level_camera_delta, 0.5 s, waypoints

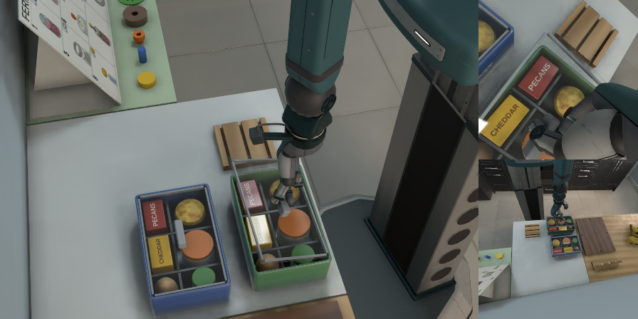R 94 967 674, 6 79 -61, -9 61 79, 0, tips 47 50 114, 20 42 115, 6 37 69. Camera 1076, 0 78 62, 100 0 0

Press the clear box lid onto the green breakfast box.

R501514500500500500500t483497504i500503502m500500500
